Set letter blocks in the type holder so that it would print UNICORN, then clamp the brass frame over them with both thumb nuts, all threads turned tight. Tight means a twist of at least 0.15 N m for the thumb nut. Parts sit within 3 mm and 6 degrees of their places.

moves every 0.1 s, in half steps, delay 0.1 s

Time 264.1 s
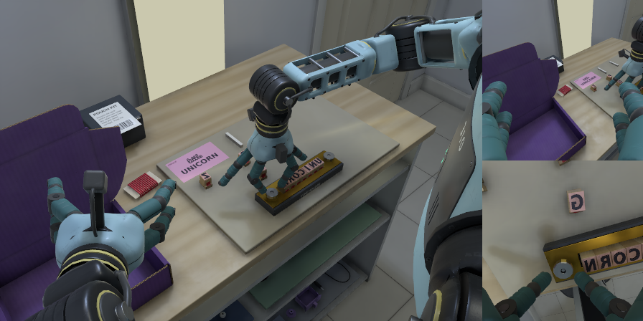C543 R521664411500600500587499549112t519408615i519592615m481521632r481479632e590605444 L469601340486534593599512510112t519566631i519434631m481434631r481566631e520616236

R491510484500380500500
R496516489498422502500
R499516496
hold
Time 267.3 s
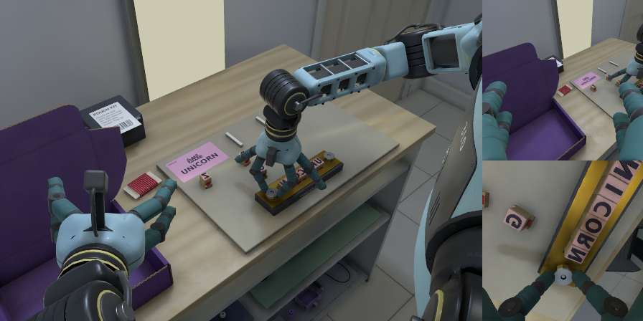C543 R526666411500600501586501450112t519408615i519592615m481518634r481483633e596609443 L469601340486534593599512510112t519566631i519434631m481434631r481566631e520616236

R512502488500600500500
R507502493500558500500
hold
hold
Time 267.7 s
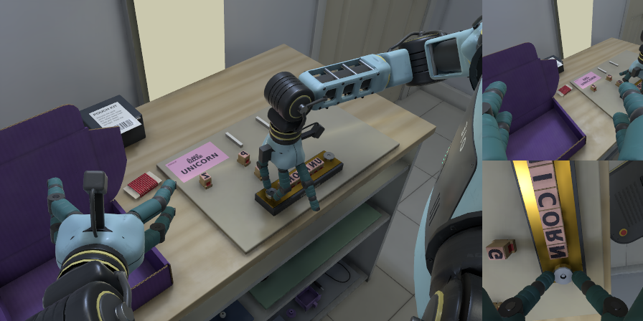C543 R528666409500600500550500414112t519408615i519592615m481518634r481483633e598612441 L469601340486534593599512510112t519566631i519434631m481434631r481566631e519616236

hold
hold
Rm500503500r500495500
Rm500504500r500496500
Rm500505500
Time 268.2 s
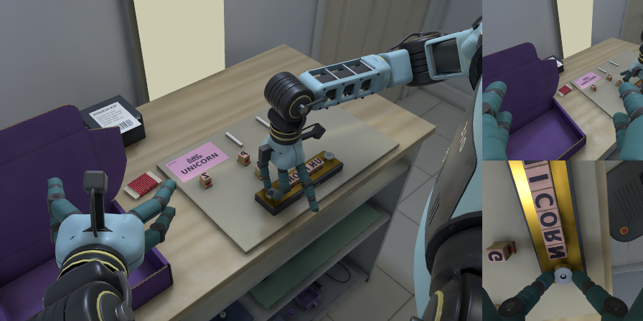C543 R528666409500600500549500413112t519408615i519592615m481519634r481481633e598612441 L469601340486534593599512510112t519566631i519434631m481434631r481566631e519617236

Rr500498500
Rm500500499r500499500
Rr500500499
Rm500499499r500499499
Rm500500499
Rr500499499
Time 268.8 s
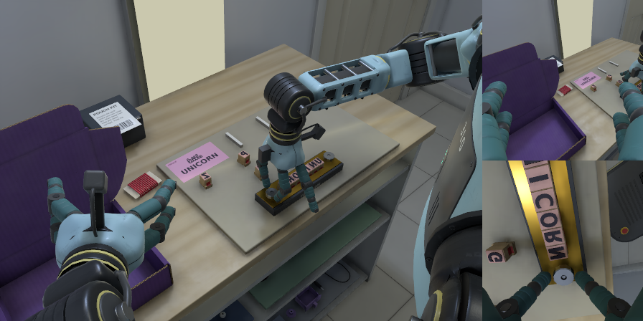C543 R528667409500600501549501413112t519408615i519592615m481522633r481479633e598612441 L469601340486534593599512510112t519566631i519434631m481434631r481566631e520616236

Rm500500499r500500499
hold
Rm500499499
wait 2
R502492500t500529515i500462516m500503500r500498500
R502484498500496500500t500538516m500503500
R497476493500478500500
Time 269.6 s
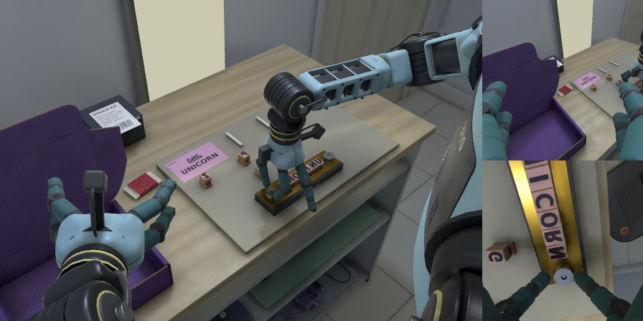C543 R528666409500600501549501413112t519422625i519577625m481522631r481478632e598612441 L469601340486534593599512510112t519566631i519434631m481434631r481566631e520616236

R494476487500456500500t500519503i500481503
R490482478500424500500t500513501i500486501
R485490471500398500500t500512500i500488500r500500499
R485498469500382500500t500512500i500488500
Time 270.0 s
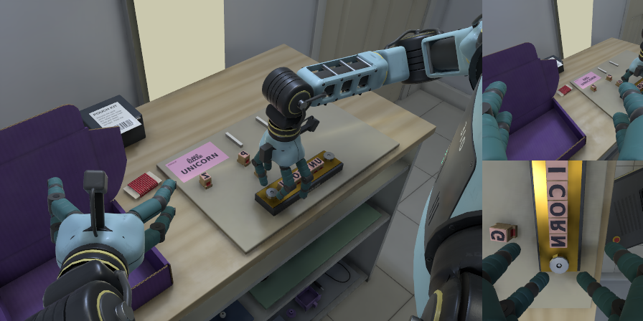C543 R527663407500600501570501428082t519451631i519549631m481524631r481477632e596611441 L469601340486534593599512510112t519566631i519434631m481434631r481566631e520616236

R485504471500382500500t500511500i500489500
R490516478500402500500t500512500i500488500
R493526484500426500500t500512500i500488500
R497530491500456500500t500512500i500488500
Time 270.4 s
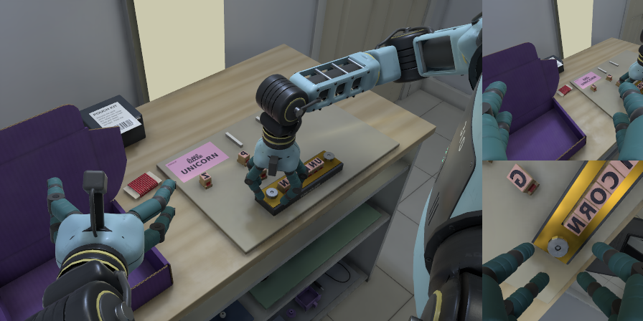C543 R524665402500600501599500485051t519467631i519535631m481524631r481477631e590610441 L469601340486534593599512510112t519566631i519434631m481434631r481566631e520616236

R499526496t500501500i500495500m500499500r500501500
Rt500503499i500494499m500493498r500506499
Rt500504500i500495500m500500499r500499501
R502502500t500506499i500494499m500495499r500504499
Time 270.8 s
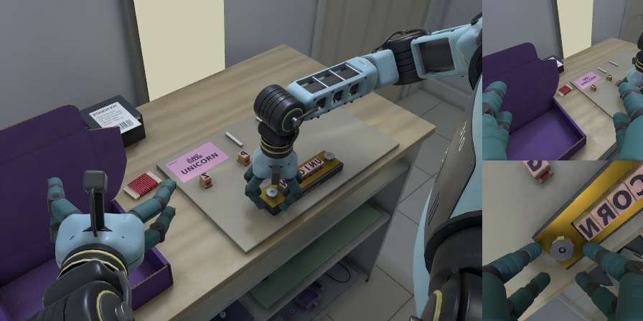C543 R524668402500600501600500495040t519472631i519528631m481521631r481479631e590610440 L469601340486534593599512510112t519566631i519434631m481434631r481566631e520616236

Rt500509498i500487497m500490497r500510497
Rt500501500i500498500m500503501r500498500
Rr500495501
Rt500509501m500499502r500501502
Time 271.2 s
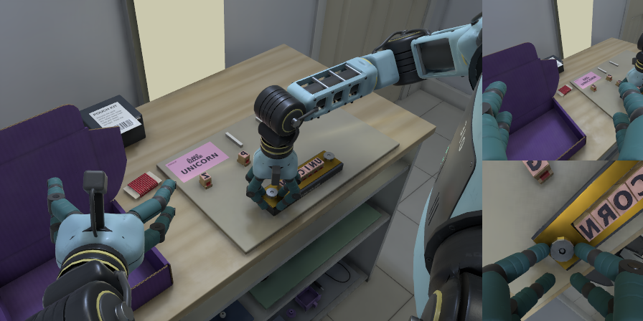C543 R524668402500600501600500495026t519478630i519520630m481518630r481482630e590611440 L469601340486534593599512510112t519566631i519434631m481434631r481566631e520616236

Rm500496501r500503501
Rt500505500m500495500
Rt500498499m500494500r500505500
Rt500507498i500494499m500493498r500507498
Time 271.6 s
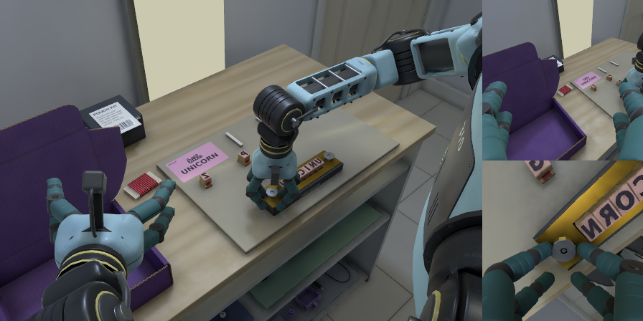C543 R523668402500600501600500495024t519482632i519523631m481516631r481483631e590611440 L468601340486534593599512510112t519566631i519434631m481434631r481566631e520616236

Rt500517494i500479493m500480491r500520491
Rt500526488i500467484m500470482r500530482
Rt500527486i500466481m500472481r500528481
Rt500527486i500466481r500524484
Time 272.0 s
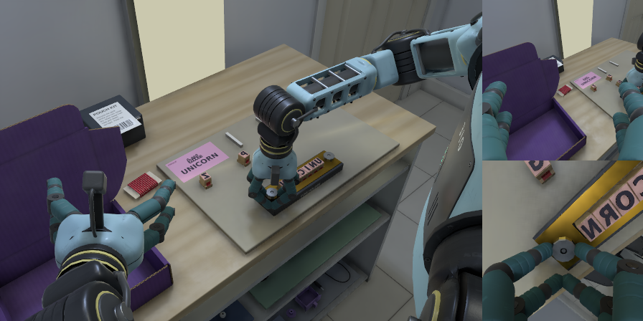C543 R523668402500600501600500495019t519484631i519519630m481505627r481495627e590611440 L468601340486534593599512510112t519566631i519434631m481434631r481566631e520616236

hold
Rm500476484
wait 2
R502498500500512500500
R500498500500524500500
R498498500500534500500
R498498500500536500500
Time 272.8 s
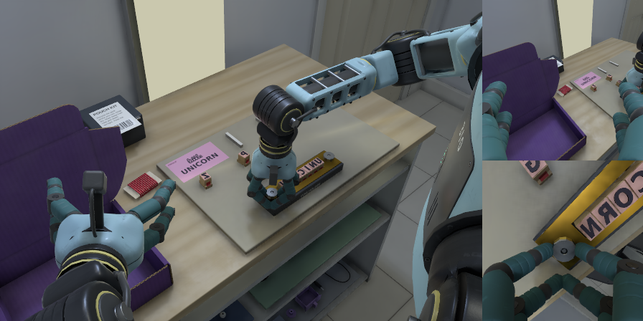C543 R523668402500600501599500488019t518484631i519519630m481505627r481495627e590611440 L469601340486534593599512510112t519566631i519434631m481434631r481566631e520616236

R498498502500538500500
R498498502500538500500
R498498502500540500500
R498498502500540500500
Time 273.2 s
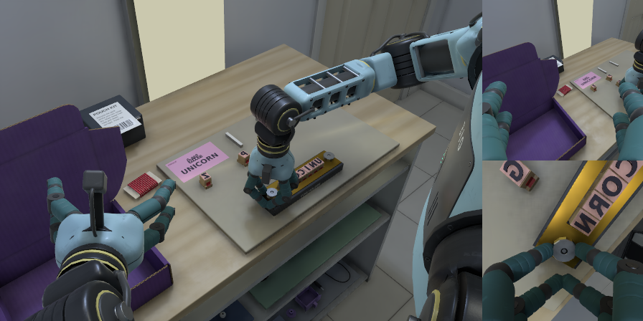C543 R522668402500600500594500466019t518484631i519519630m481505627r481495627e589612439 L469601340486534593599512510112t519566631i519434631m481434631r481566631e520616236

R498498502500538500500
R500498502500538500500
R500498502500538500500
R500498502500540500500
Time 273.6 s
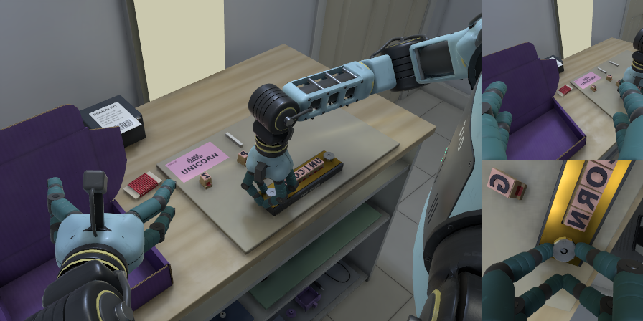C543 R521668403500600500587500450019t518484631i519519630m481505627r481495627e589613438 L469601340486534593599512510112t519566631i519434631m481434631r481566631e520616236

R500498502500540500500
R499498504500540500500
R499498504500538500500
R499498504500538500500
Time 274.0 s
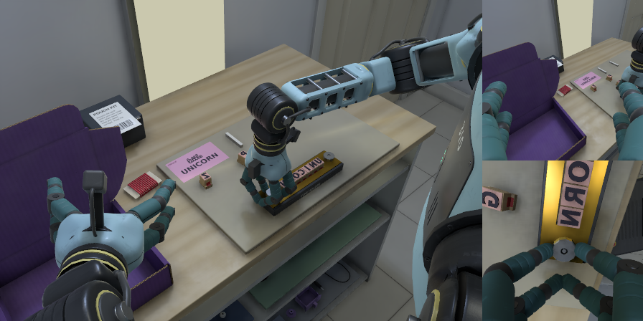C543 R521668404500600500574500433019t518484631i519519630m481505627r481495627e589614438 L469601340486534593599512510112t519566631i519434631m481434631r481566631e520616236

R499498504500538500500
R499498504500538500500
R499498504500540500500
R499498504500540500500
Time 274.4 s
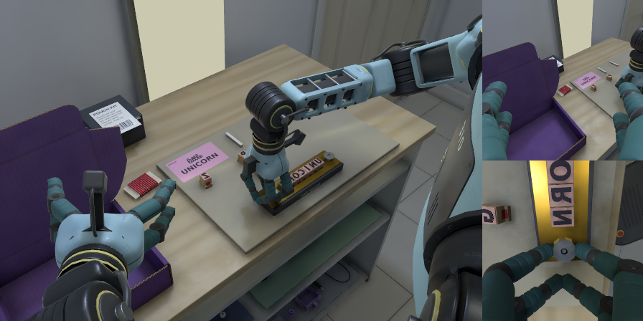C543 R520668404500600500560500420019t518484631i519519630m481505627r481495627e589615437 L469601340486534593599512510112t519566631i519434631m481434631r481566631e520616236

R499498504502540500500
R499498504502538500500t501526487i499465480
R501498504500538500500
R501498504500538500500
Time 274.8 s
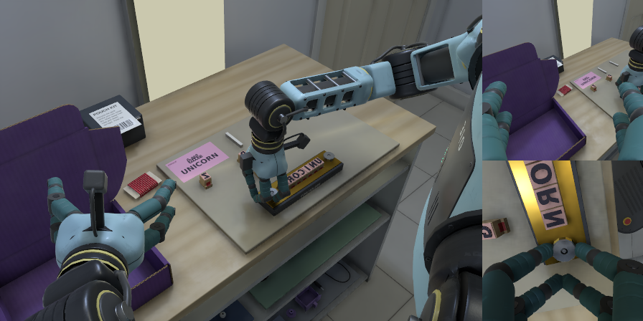C543 R520668405500600500542500409019t518484631i519519630m481505627r481495627e590616436 L469601340486534593599512510112t519566631i519434631m481434631r481566631e520616236

R501498504500538500500
R501498504500538500500
R501498504500538500500
R501498504500538500500
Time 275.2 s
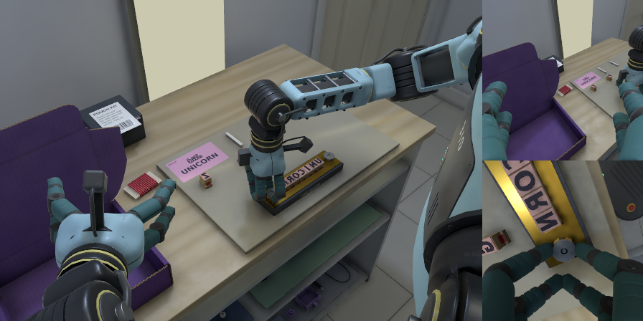C543 R519668406500600500522500403019t519484631i519519630m481505627r481495627e590617435 L469601340486534593599512510112t519566631i519434631m481434631r481566631e520616236

R502498502500528500500
hold
R502498500
hold
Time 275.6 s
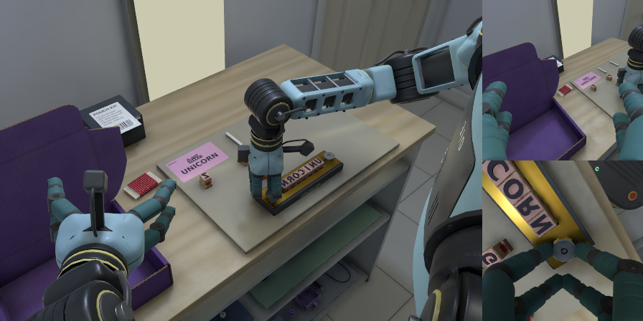C543 R519668407500600500509500400019t519484631i519519630m481505627r481495627e590618435 L469601340486534593599512510112t519566631i519434631m481434631r481566631e520616236

hold
R502498500500506500500
R502498500500516500500
R502498502500520500500
hold
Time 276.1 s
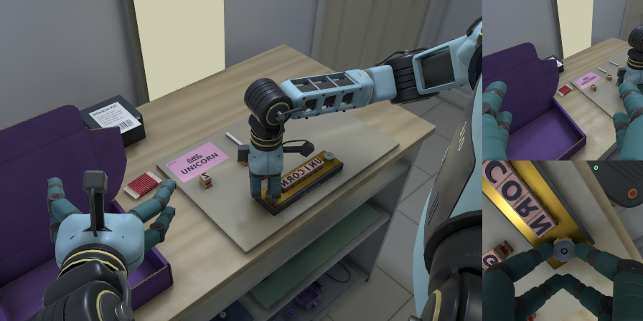C543 R519668407500600500504500400019t519484631i519519630m481505627r481495627e591618434 L469601340486534593599512510112t519566631i519434631m481434631r481566631e520616236

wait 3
Rt500520492i499472487m500481489r500519489
Rt500507498i500490497m500493497r500507497
Rt500499500i500501500m500501500r500499500
R502498498500502500500t500497500i500503500m500503500r500497500
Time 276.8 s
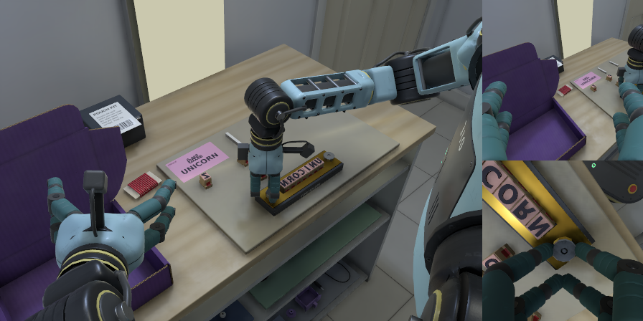C543 R519668407500600500500500400020t518484631i519520631m481505627r481494627e591619434 L469601340486534593599512510112t519566631i519434631m481434631r481566631e520616236

Rt500495500i500505500m500505500r500495500
Rt500494500i500507500m500512502r500489502
R502500500t500495500i500505500m500513503r500488503
Rt500498500i500499500m500511503r500489503
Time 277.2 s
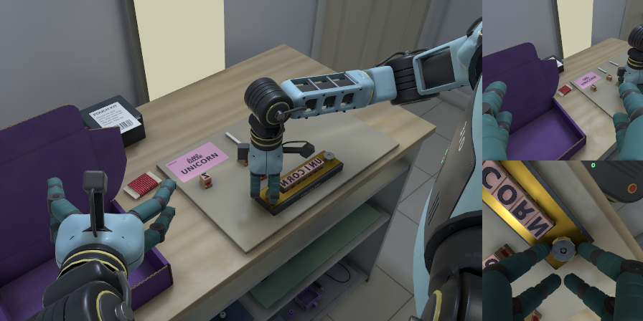C543 R519668407500600500499500400030t518479631i519524631m481511628r481489628e591619434 L469601340486534593599512510112t519566631i519434631m481434631r481566631e520616236

Rm500507502r500492502
Rm500504501
Rm500503500
hold
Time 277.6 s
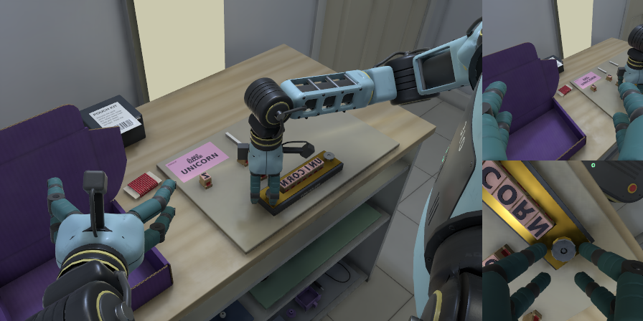C543 R519668407500600500499500400031t518476631i519524631m481522631r481478631e591619434 L469601340486534593599512510112t519566631i519434631m481434631r481566631e520616236

hold
R502490500
R504480501500496500500
R508470501500478500500
R514466500500456500500
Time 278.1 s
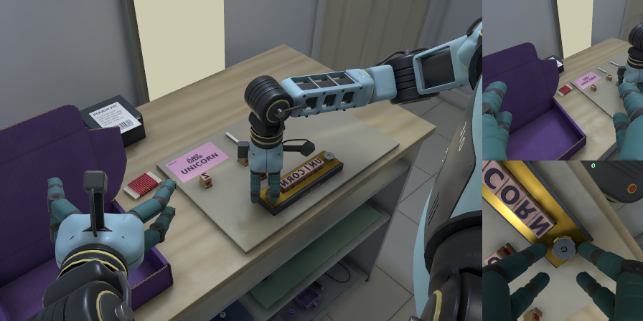C543 R520666407500600500502500400031t518476631i519524631m481523631r481477631e591618435 L469601340486534593599512510112t519566631i519434631m481434631r481566631e520616236

R524472504500422500500
R533482506500394500500
R543492508500372500500
R551496511500362500500
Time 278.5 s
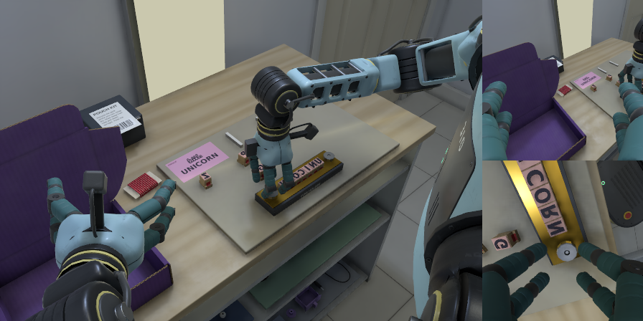C543 R523663408500600500541500409031t518476631i519524631m481523631r481477631e592615438 L469601340486534593599512510112t519566631i519434631m481434631r481566631e520617236

R554498514500358500500
R558500518500356500500
R559500522500356500500
R560498527500354500500
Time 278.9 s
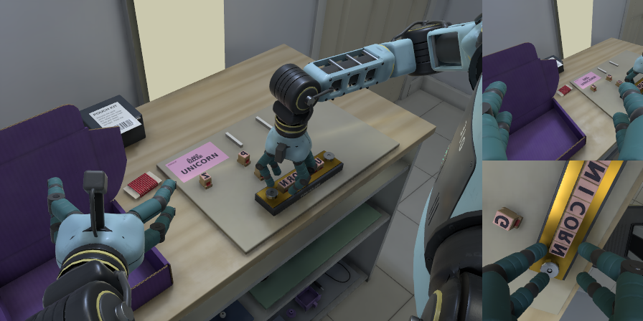C543 R531663410500600500593500464031t518476631i519524631m481523631r481477631e599608444 L469601340486534593599512510112t519566631i519434631m481434631r481566631e520617236

R562498531500356498500
R561498535500356498500
R558500539500356498500
R556500542500354500500
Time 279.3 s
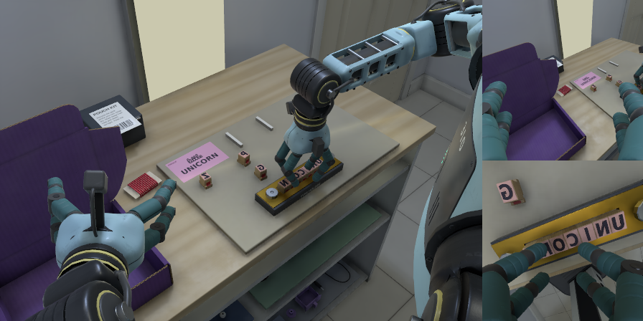C543 R541662415500600500591500542031t518476631i519524631m481523631r481477631e608599448 L469601340486534593599512510112t519566631i519434631m481434631r481566631e520617236

R553500546498354500500
R548498549500354500500
R546498551500356500500
R542498552500356500500
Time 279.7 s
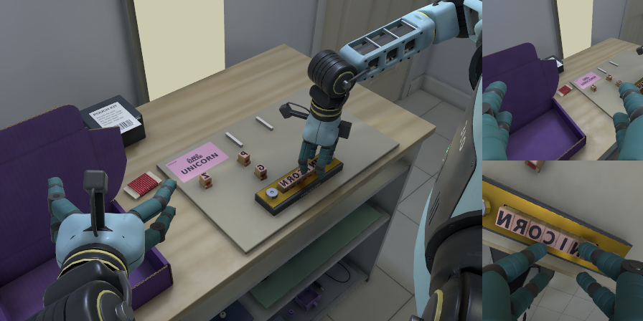C543 R549663422500600500534500594031t518476631i519524631m481523631r481477631e617589450 L469601340486534593599512510112t519566631i519434631m481434631r481566631e520617236

R535498553500356498500
R532500552500354498500
R526500549500354498500
R522500547500356500500
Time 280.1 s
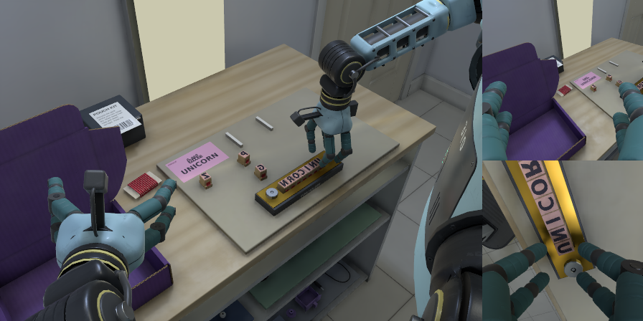C543 R554663431500600500456500590031t518476631i519524631m481523631r481477631e623582450 L469601340486534593599512510112t519566631i519434631m481434631r481566631e520617236

R519500542500358500500
R518504538500366500500
R513516529500388500500
R508526522500416500500
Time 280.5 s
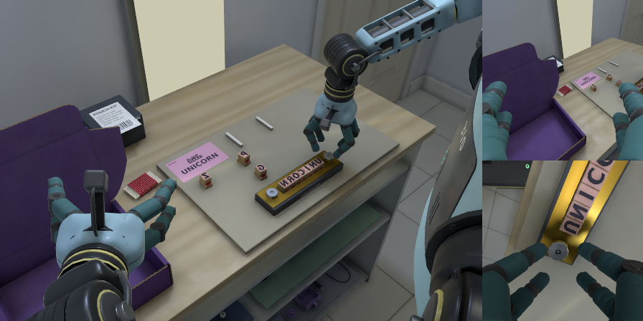C543 R557663438500600500406500535031t518476631i519524631m481523631r481477631e626578449 L469601340486534593599512510112t519566631i519434631m481434631r481566631e519617236

R506530511500448500500
R503526505
hold
R502508498
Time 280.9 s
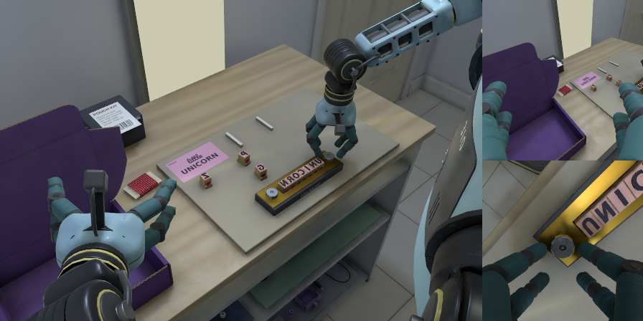C543 R558668440500600500400500506031t518476631i519524631m481523631r481477631e626579449 L469601340486534593599512510112t519566631i519434631m481434631r481566631e519616236

hold
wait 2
R500500500
R498500500
hold
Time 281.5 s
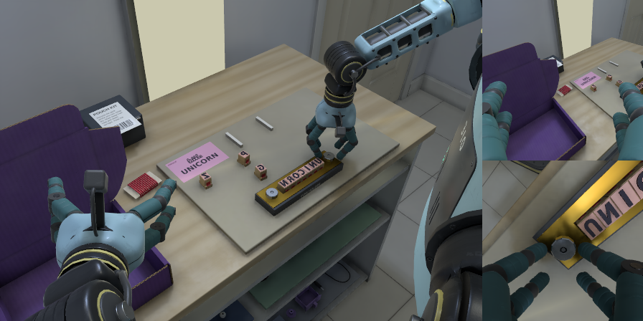C543 R558668440500600500400500506031t518476631i519524631m481523631r481477631e626579449 L469601340486534593599512510112t519566631i519434631m481434631r481566631e519616236

hold
hold
Rt500507500i500495500m500495500r500506500
Rt500505500i500496500m500496500r500504500
Rt500508498i500489497m500489497r500511497
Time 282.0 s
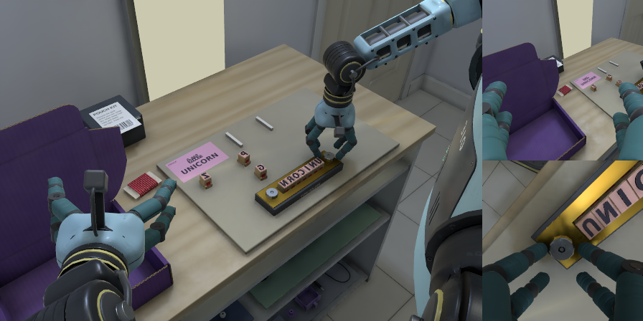C543 R558668440500600500400500506029t518478631i519523631m481523631r481478631e626579449 L469601340486534593599512510112t519566631i519434631m481434631r481566631e519616236

Rt500515494i500478491m500478491r500522491
Rt500523489i500468483m500468483r500532482
Rt500523488i500467481m500473484r500527483
Rt500525488i500465481m500479487r500521487
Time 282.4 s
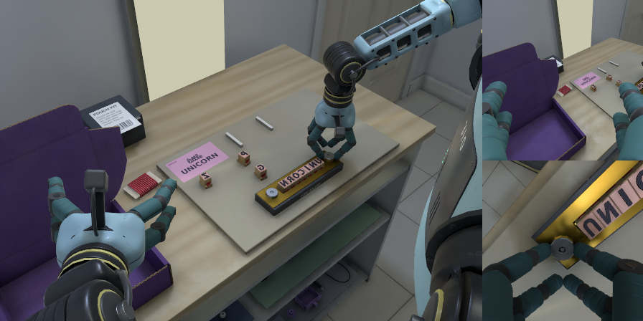C543 R558669440500600500400500506019t518482630i519518630m481506626r481495626e626580449 L469601340486534593599512510112t519566631i519434631m481434631r481566631e519617236

hold
hold
R503498496500510500500i500465480
R505498497500522500500
R507498497500532500500
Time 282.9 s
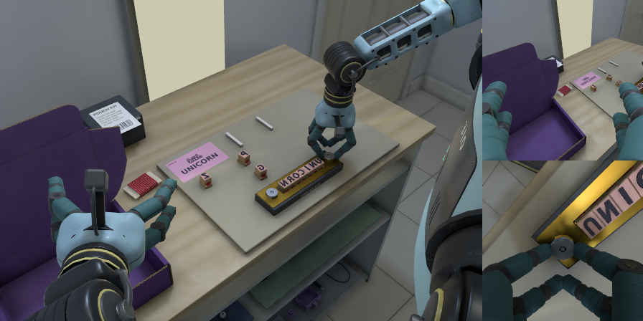C543 R558669440500600500400500508019t518483630i519517630m481505626r481495626e626579449 L469601340486534593599512510112t519566631i519434631m481434631r481566631e519616236

R507498497500536500500t501522490i500468483m500482490r500518489
R507498497500538500500t501517493i500474488m500488494r500512494
R507498497500538500500t501520492i500471486m500485492r500515492
R507498497500538500500t501522491i500468483m500481489r500519489
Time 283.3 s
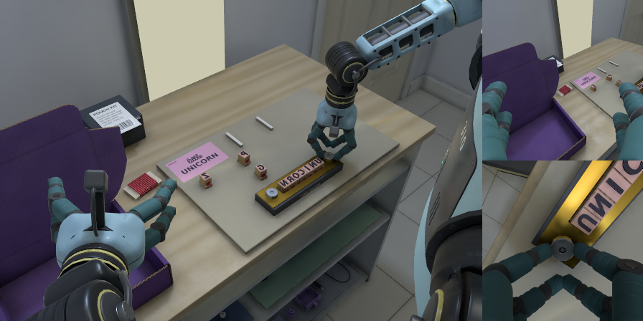C543 R559669440500600500404500527019t518483630i519518630m481506626r481495626e626579449 L469601340486534593599512510112t519566631i519434631m481434631r481566631e519616236

R507498497500538500500t501524489i500465480m500479487r500522486
R507498497500530500500
R500498500500492500500r500521486
R498498500
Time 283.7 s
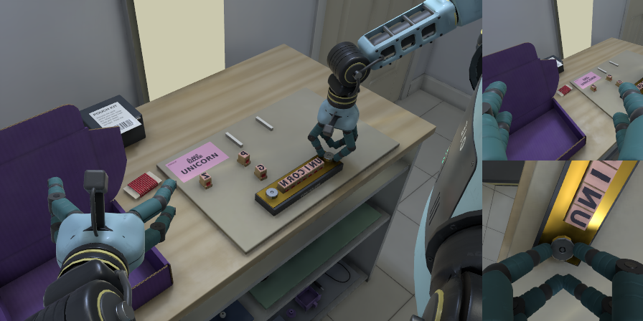C543 R560668439500600500410500544018t518483630i519517630m481506626r481495626e627578449 L469601340486534593599512510112t519566631i519434631m481434631r481566631e519616236

hold
hold
hold
R500498498500504500500
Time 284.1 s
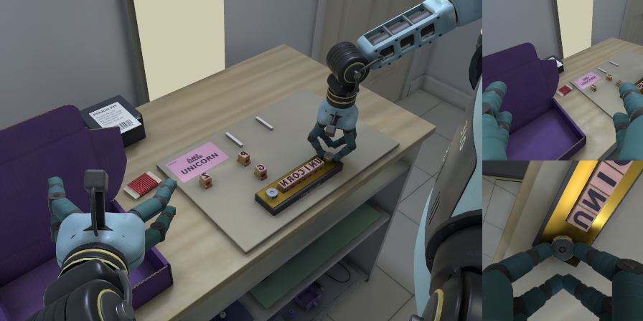C543 R559668440500600500406500535018t519483630i519517630m481506626r481495626e627578449 L469601340486534593599512510112t519566631i519434631m481434631r481566631e519616236

R503498496500516500500
R505498497500528500500
R507498495500538500500
R507498495500542500500
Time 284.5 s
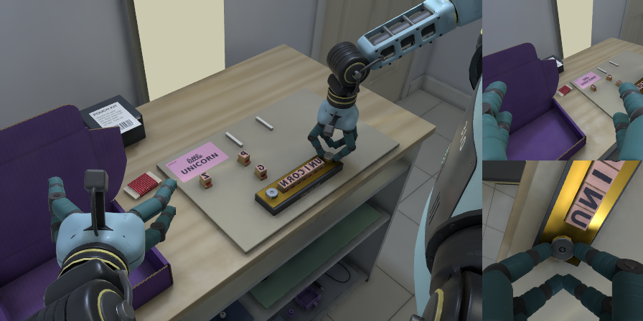C543 R560668439500600500410500543018t518483630i519517630m481506626r481495626e627578449 L469601340486534593599512510112t519566631i519434631m481434631r481566631e519616236

R507498495500542500500
R505498495500538500500
hold
R503498496
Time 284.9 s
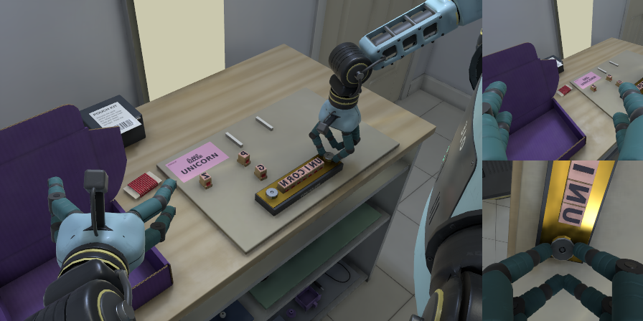C543 R561668439500600500421500561018t518483630i519517630m481506626r481495626e627578449 L469601340486534593599512510112t519566631i519434631m481434631r481566631e519616236

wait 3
Rt500515495i500477490m500487493r500513493
Rt500503499i500496499m500498499r500502499
Rt500498500i500502500m500502500r500498500
Rt500496500i500504500m500504500r500496500
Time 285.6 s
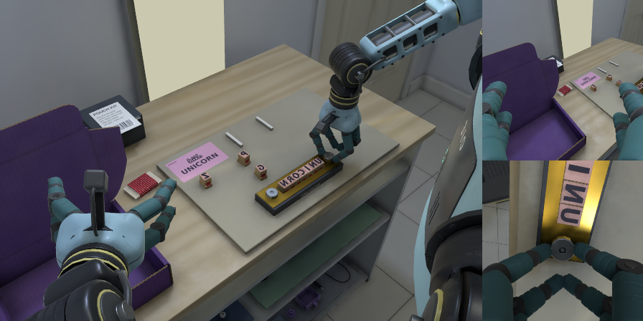C543 R561668438500600500423500564021t518482631i519519631m481507627r481494627e627577449 L469601340486534593599512510112t519566631i519434631m481434631r481566631e519616236

Rt500496500i500504500m500504500r500496500
hold
Ri500501500m500507502r500492502
Rt501499500m500509503r500490503
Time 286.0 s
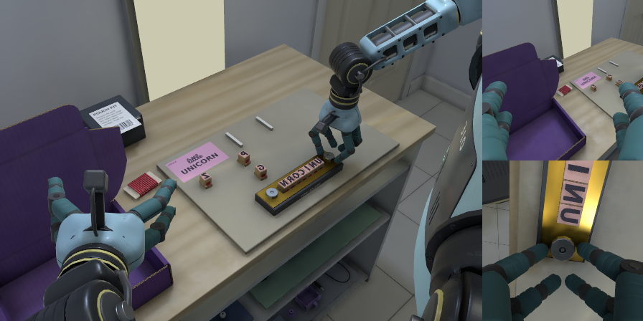C543 R561668439500600500423500564029t518478631i519523631m481511627r481490627e627577449 L469601340486534593599512510112t519566631i519434631m481434631r481566631e519616236

Rm500510503r500489503
Ri500501500m500508502r500492502
Rm500506502r500494502
hold
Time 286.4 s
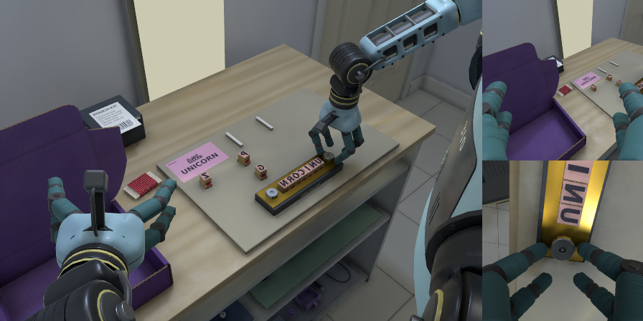C543 R561668438500600500423500564030t519477631i519523631m481520630r481480630e627577449 L469601340486534593599512510112t519566631i519434631m481434631r481566631e519616236

hold
R502490498t500490500i500510500m500511500r500489500
R502476498t500478500i500522500m500522500r500478500
R502456500t500477500i500523500m500524500r500476500
R500438500500502502500t500484500
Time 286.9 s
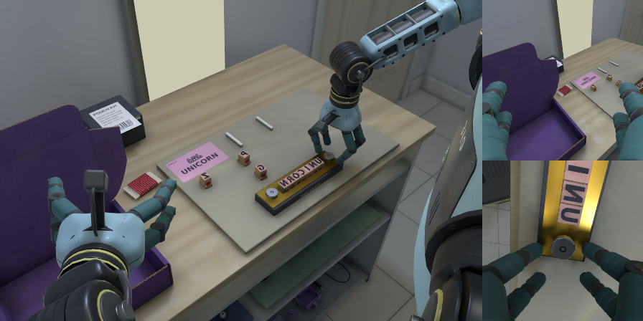C543 R561667438500600500423501564047t519468631i519531631m481531631r481469631e628577448 L469601340486534593599512510112t519566631i519434631m481434631r481566631e519616236

R498426498497506504500
R494420497493516507500
R485418495487534514500
R475420492480554523500
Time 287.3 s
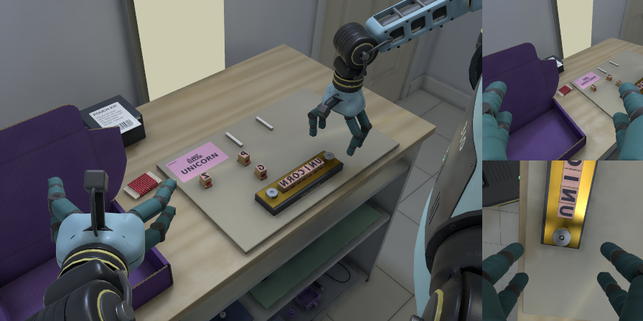C543 R560657438499600499425500566079t519452631i519547631m481548631r481452631e631571447 L469601340486534593599512510112t519566631i519434631m481434631r481566631e520617236

R466420488476572534500
R462422485474582542500
R462428485478582545500
R468438486483572542500e546456459
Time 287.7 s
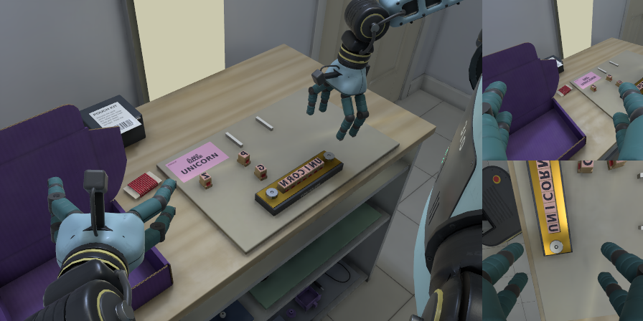C543 R555644437481598491452499588079t519452631i519548631m481548631r481452631e636562443 L469601340486534593599512510112t519566631i519434631m481434631r481566631e519617236

R478458488489552531500
R485476491495532519500
R493490495
hold
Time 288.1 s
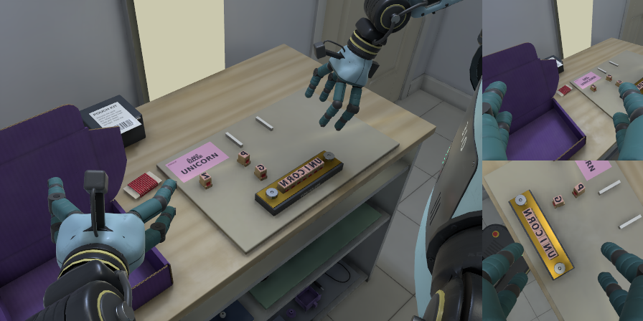C543 R550636435461592494483500599079t519452631i519548631m481548631r481452631e642556438 L469601340486534593599512510112t519566631i519434631m481434631r481566631e519616236

hold
R502498498
hold
hold
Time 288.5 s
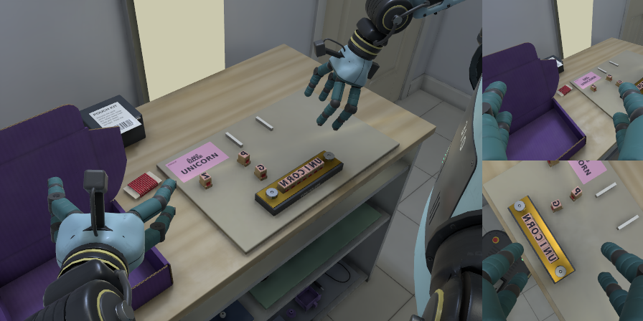C543 R550636435459591494486500599079t519452631i519548631m481548631r481452631e643556438 L469601340486534593599512510112t519566631i519434631m481434631r481566631e519616236

hold
hold
hold
hold
